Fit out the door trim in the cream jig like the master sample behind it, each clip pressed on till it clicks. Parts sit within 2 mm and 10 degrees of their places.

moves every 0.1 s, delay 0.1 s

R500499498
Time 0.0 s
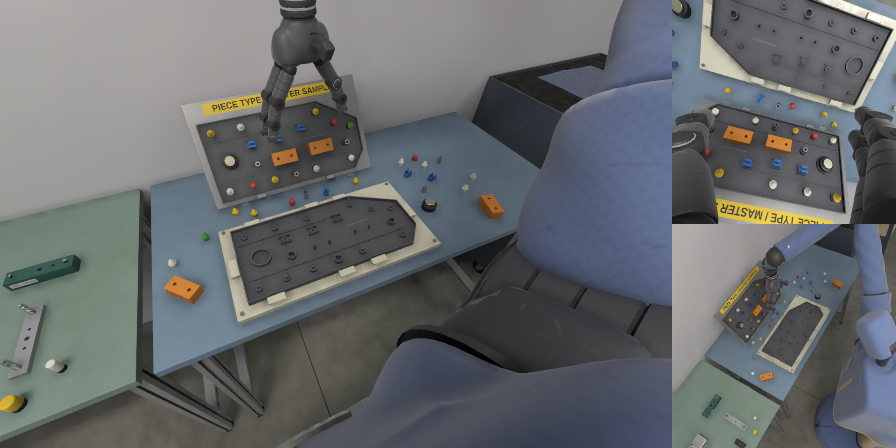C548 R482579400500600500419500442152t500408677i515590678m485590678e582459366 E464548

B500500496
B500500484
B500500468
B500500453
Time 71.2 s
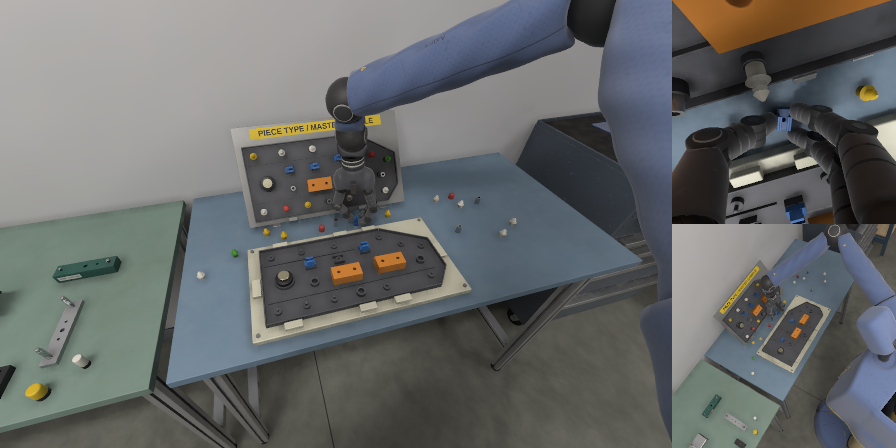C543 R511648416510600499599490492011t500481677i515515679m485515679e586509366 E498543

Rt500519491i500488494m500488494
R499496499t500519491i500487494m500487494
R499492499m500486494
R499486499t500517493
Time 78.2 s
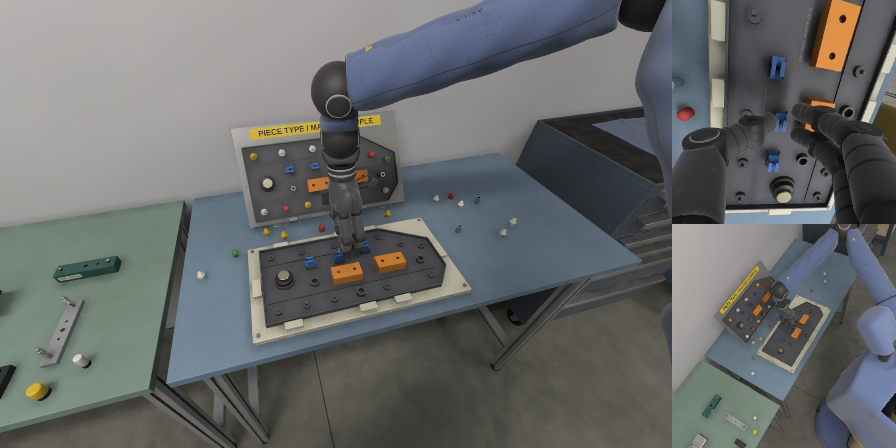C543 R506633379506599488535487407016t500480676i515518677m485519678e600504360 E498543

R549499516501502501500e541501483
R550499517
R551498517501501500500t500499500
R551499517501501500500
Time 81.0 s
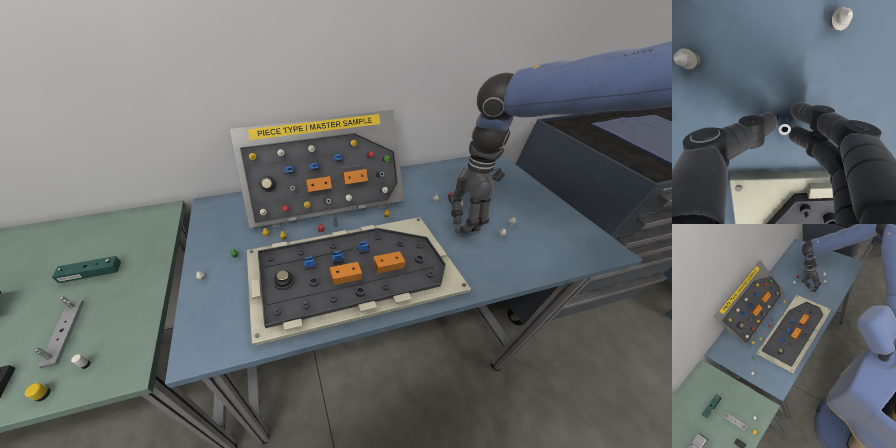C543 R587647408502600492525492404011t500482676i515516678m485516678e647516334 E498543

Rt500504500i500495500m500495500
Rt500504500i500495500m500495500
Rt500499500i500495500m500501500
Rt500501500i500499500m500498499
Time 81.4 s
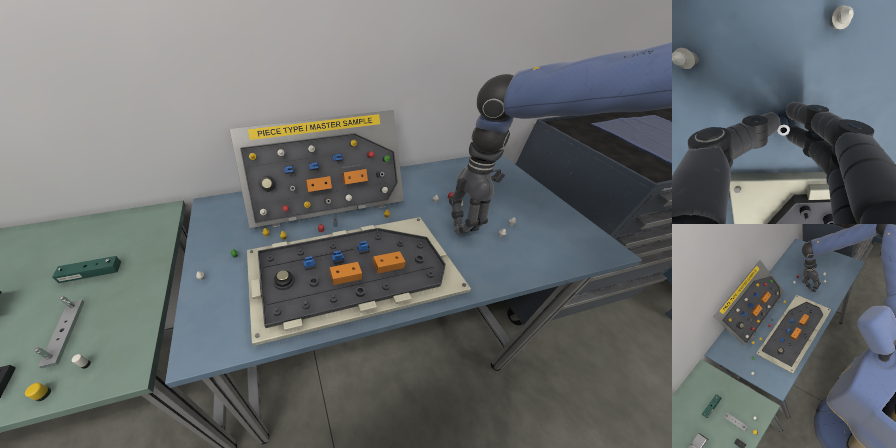C543 R587647408502600492525492404005t500484677i515511678m485514679e647516334 E498543

Rt500504499i500498499m500495498
R499496499
R499493499
R499486499
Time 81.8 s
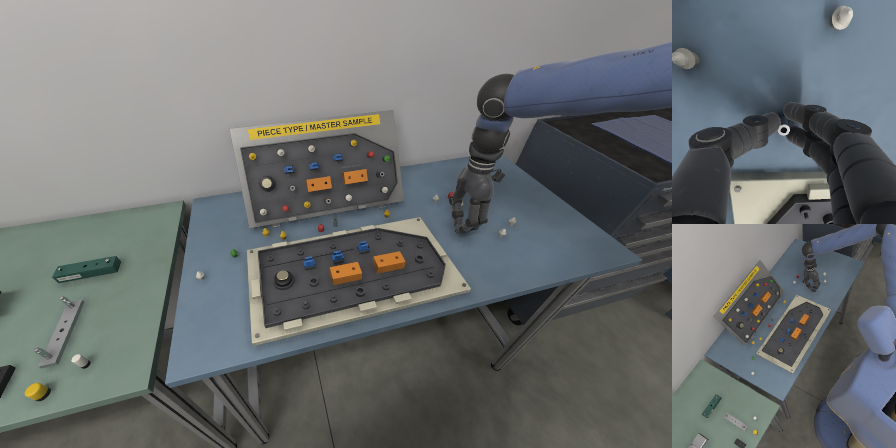C543 R587646408502600492525492404004t500485677i515509678m485514678e647516334 E498543

R499482499
R499481499t500504498
R499486499
R499492499500500500500
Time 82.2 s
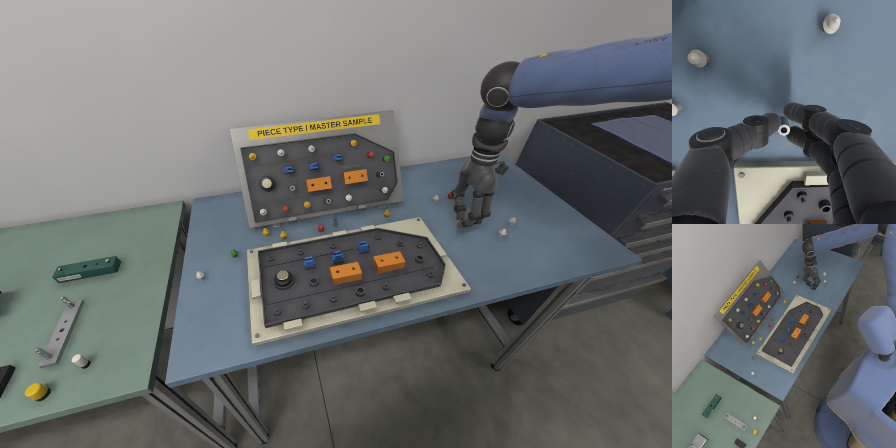C543 R587640408502600492525492404003t500485676i515509677m485514679e648513332 E498543

hold
R499498499
hold
R499497499e498497501
R499492499e498495500
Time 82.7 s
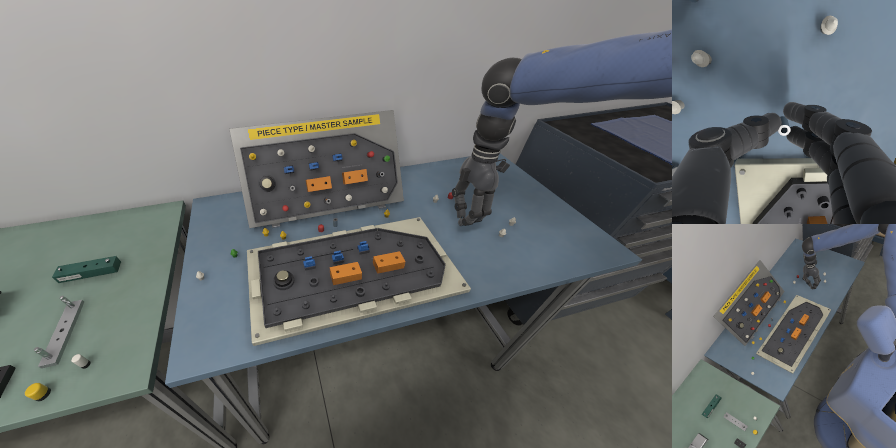C543 R587639408502600492525492404003t500485676i515509677m485514679e647512332 E498543

R496485498
R488478494
R480475489
R469481485
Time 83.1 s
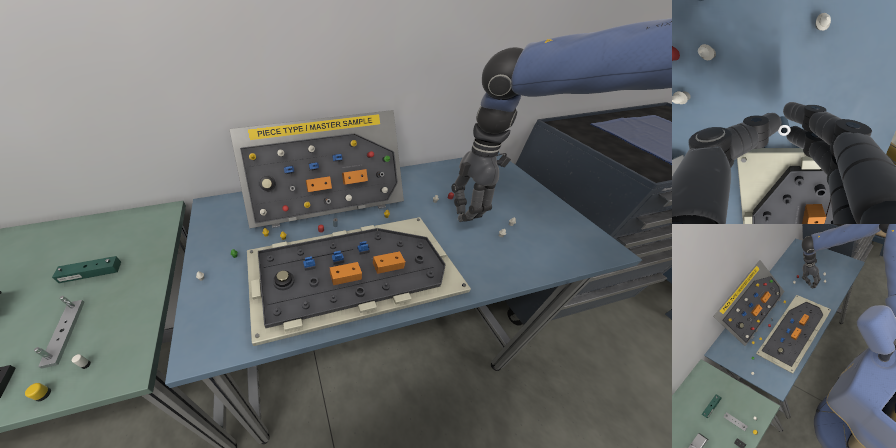C543 R583632406502600493525492404003t500485676i515509677m485514679e647508331 E498543

R461490481499500500500
R455498477e486497512
R450499476e483496514
R448498475e481497515
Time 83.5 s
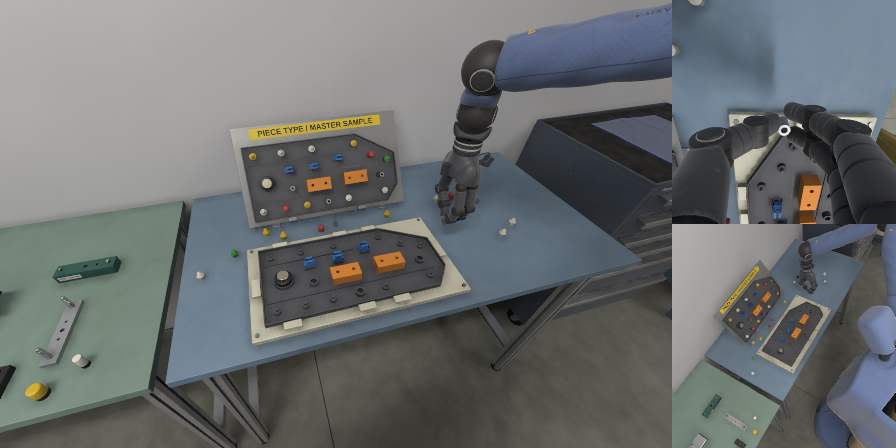C543 R566630397502600492525492404003t500485676i515509677m485514679e641506335 E498543

R448498474e480498516
R449498474499500501500
R448499475
R449499475
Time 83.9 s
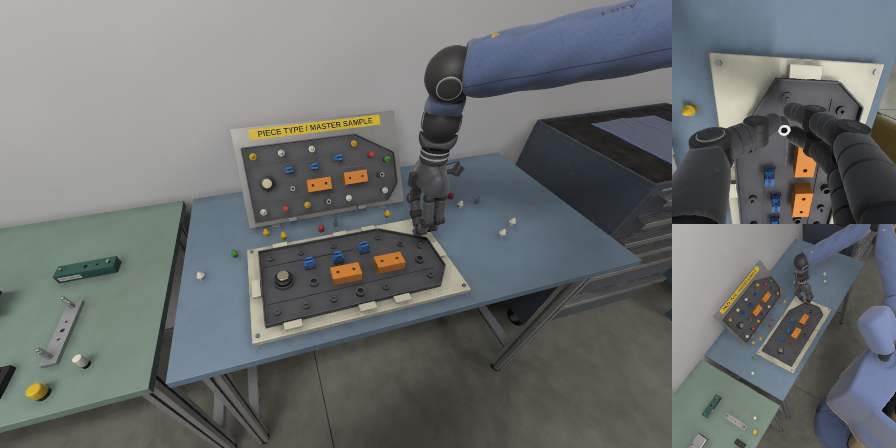C543 R545630387502600492525492404003t500485676i515509677m485514679e631504343 E498543

R449499475e471500519
R448498474e468497519
R447499474499500501500e467498519
R449499475
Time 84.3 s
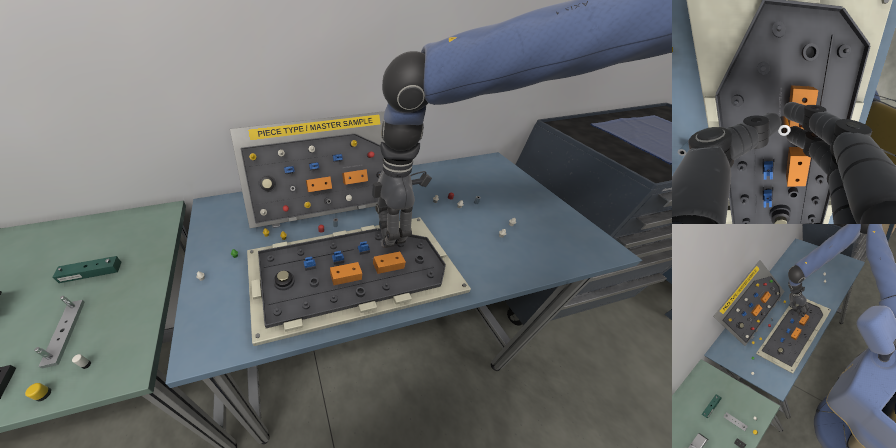C543 R526630378502600492525492404003t500485676i515509677m485514679e621503349 E498543

R449499475
R449499474499500500500
R450499475e460500517
R452499477e462500515
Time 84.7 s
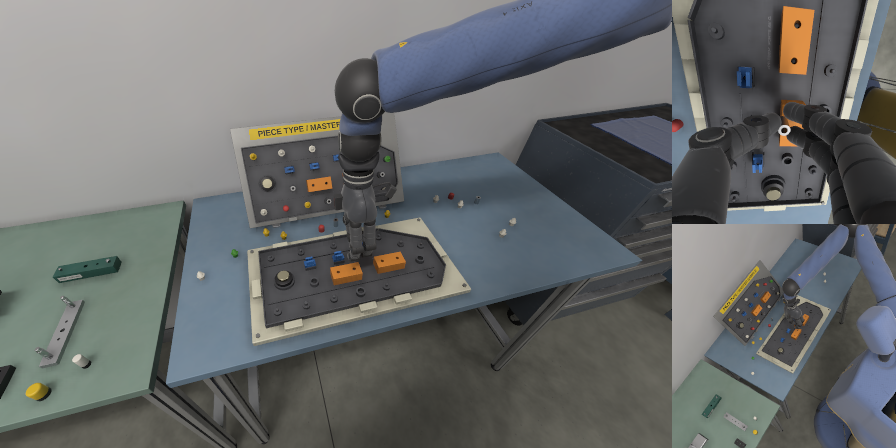C543 R505630368502600491525491404003t500485676i515509677m485514679e605503357 E498543

R457499479e466502513
R464500482e472504511
R471502485499500501500e477505508
R481509490
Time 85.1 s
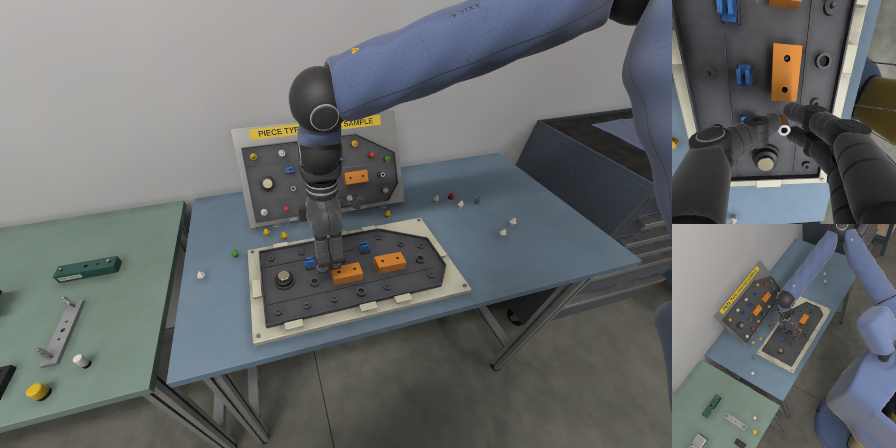C543 R488631359502600490525490404003t500485676i515509677m485514679e587502364 E498543

R489516494
R495518497
R498514499
R499508500
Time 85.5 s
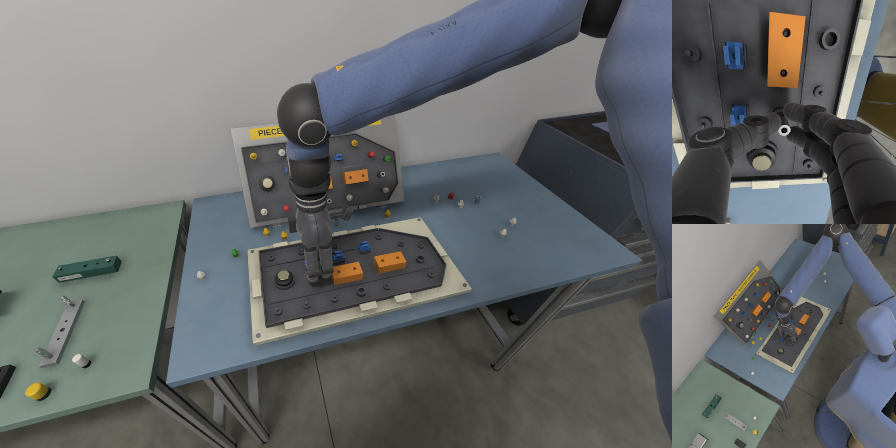C543 R485637358502599490525490404003t500485676i515509677m485514679e584506366 E498543

R499503499
R499501498
hold
hold
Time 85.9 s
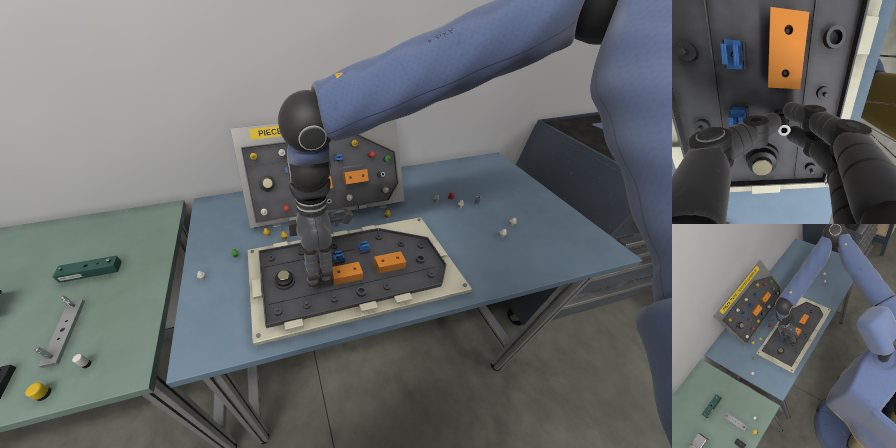C543 R485638358501599490525490404003t500485676i515509677m485514679e584508367 E498543

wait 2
R500499500
R500500501
hold
R499501499
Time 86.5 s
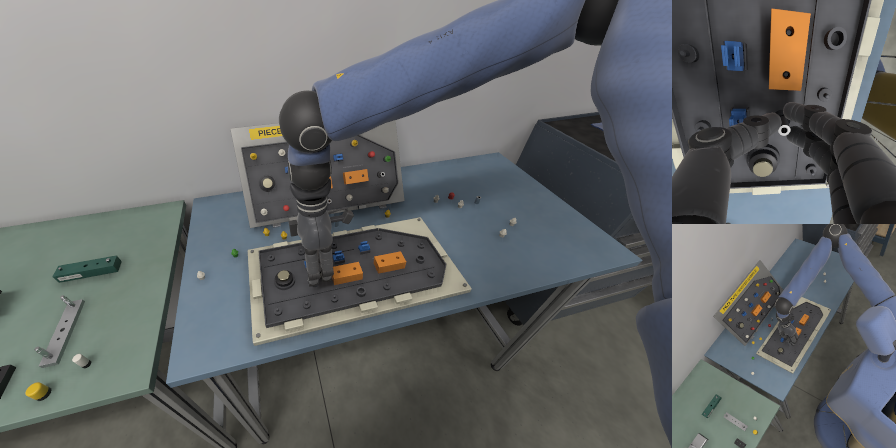C543 R485639358501599490525490404003t500485676i515509677m485514679e584509367 E498543

R499502499
R499503499
R499502499
R499502499
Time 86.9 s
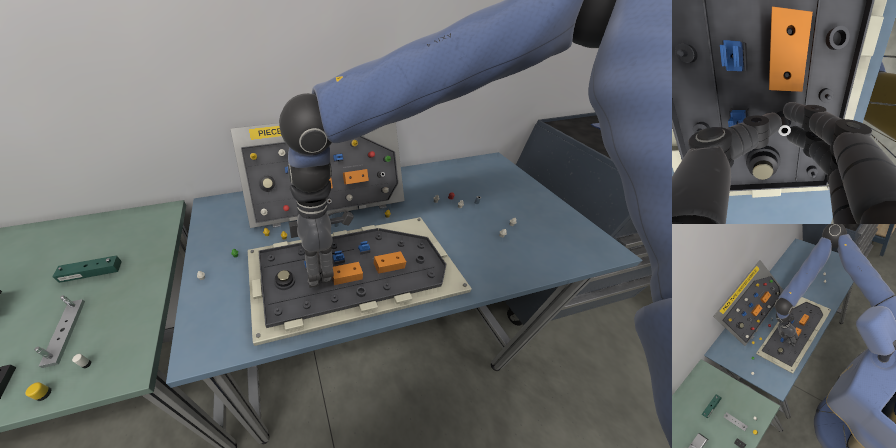C543 R485640358501599490525490404003t500486676i515509677m485514679e584510367 E498543

hold
hold
Rt500502499m500494498
hold
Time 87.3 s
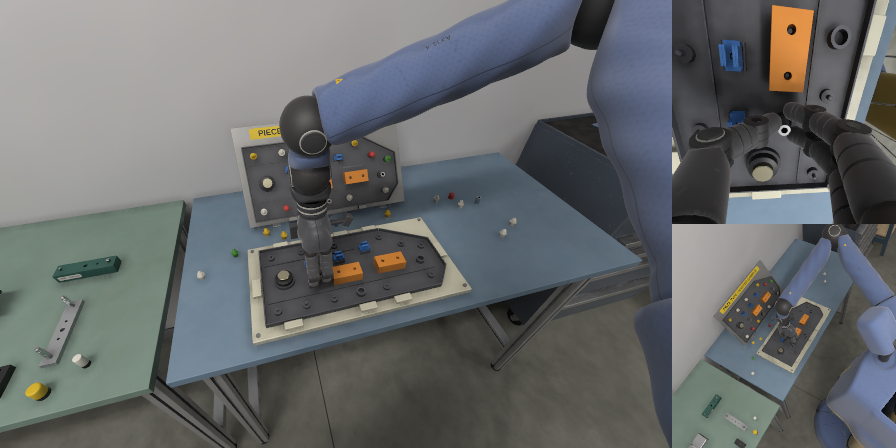C543 R485641358501599490525490404003t500485676i515509677m485514679e584510367 E498543

R499499499
R499501499
R499504499m500495499
R499504499t500501500m500498500
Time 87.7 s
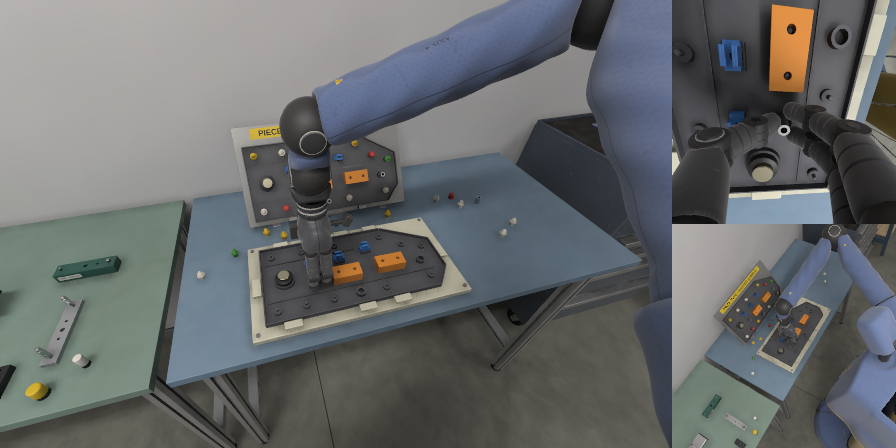C543 R485641358501599490525490404004t500485676i515509677m485514679e583511368 E498543

R499503499t500499500i500501500m500501500
Rt500498500i500503500m500502500
Rt500496500i500504500m500503499
Rt500495500i500505500m500504500
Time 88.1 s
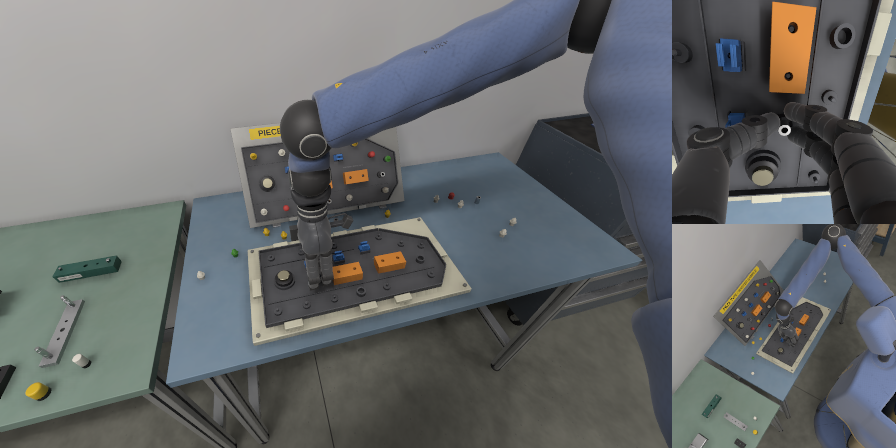C543 R485642358501599490525490404008t500483676i515511677m485516679e583511368 E498543

Rm500504500
Rt500499500i500505500
Ri500505500m500501499
hold
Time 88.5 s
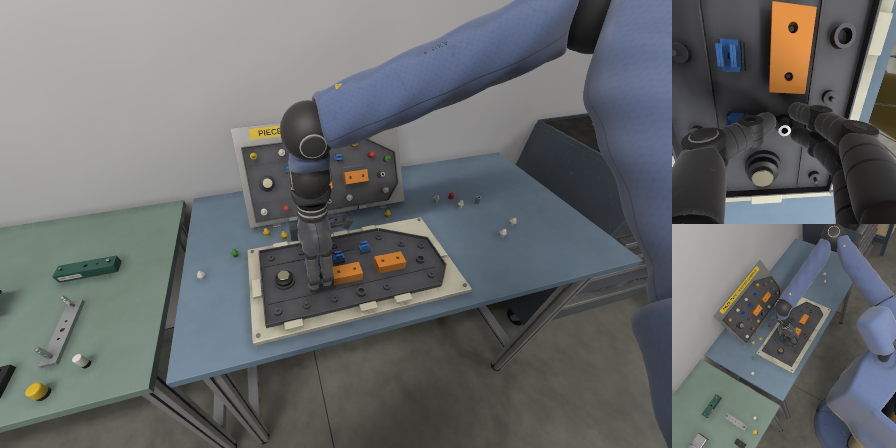C543 R485642358501599490525490404015t500480676i515516677m485519678e583511368 E498543

R499498499i500502501m500499500
R499495499
R499492499
R500489499
